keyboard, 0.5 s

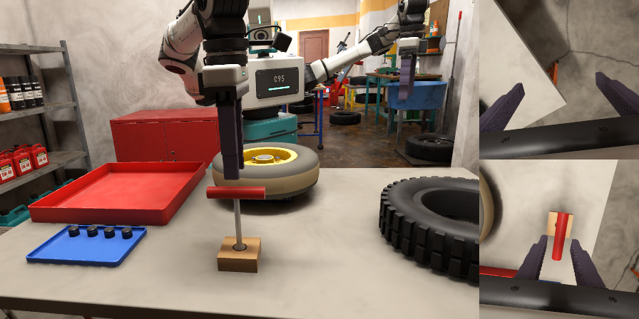R -19 164 500, 0 100 0, -16 0 -99, 42. L 527 119 1014, 0 100 0, 55 0 83, 128. Base. Camera 1197, -2 29 96, 100 6 0

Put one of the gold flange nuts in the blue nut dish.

R> r1 B 4 0 -2.4
